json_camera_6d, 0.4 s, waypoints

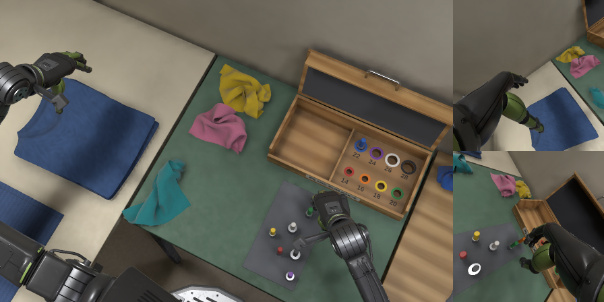R 238 162 1418, 5 34 94, -16 -93 34, 31, tips 15 24 124, 24 70 125, 6 70 125, -10 40 66, -21 39 59. L -352 -144 1292, 5 35 94, -45 85 -29, 96, tips 15 12 123, 21 -106 124, 4 -106 125, -13 -107 122, -28 -104 102. Base. Camera 2371, -4 -35 -94
{"right": {"position": [0.238, 0.162, 1.418], "rotation": [-0.985, 0.171, -0.006, -0.162, -0.926, 0.341], "gripper": 0.031, "thumb": [0.015, 0.024, 0.124], "index": [0.024, 0.070, 0.125], "middle": [0.006, 0.070, 0.125], "ring": [-0.010, 0.040, 0.066], "little": [-0.021, 0.039, 0.059]}, "left": {"position": [-0.352, -0.144, 1.292], "rotation": [0.894, 0.404, -0.195, -0.446, 0.845, -0.294], "gripper": 0.096, "thumb": [0.015, 0.012, 0.123], "index": [0.021, -0.106, 0.124], "middle": [0.004, -0.106, 0.125], "ring": [-0.013, -0.107, 0.122], "little": [-0.028, -0.104, 0.102]}, "base": [0.000, 0.000, 0.000]}

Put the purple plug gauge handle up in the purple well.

{"right": {"position": [0.165, 0.293, 1.392], "rotation": [-0.791, 0.586, -0.175, -0.610, -0.736, 0.295], "gripper": 0.032, "thumb": [0.015, 0.023, 0.124], "index": [0.023, 0.070, 0.125], "middle": [0.006, 0.070, 0.125], "ring": [-0.010, 0.040, 0.066], "little": [-0.021, 0.040, 0.059]}, "left": {"position": [-0.352, -0.143, 1.292], "rotation": [0.894, 0.404, -0.195, -0.446, 0.845, -0.294], "gripper": 0.096, "thumb": [0.015, 0.012, 0.123], "index": [0.021, -0.106, 0.124], "middle": [0.004, -0.106, 0.125], "ring": [-0.013, -0.107, 0.122], "little": [-0.028, -0.104, 0.102]}, "base": [0.000, 0.000, 0.000]}
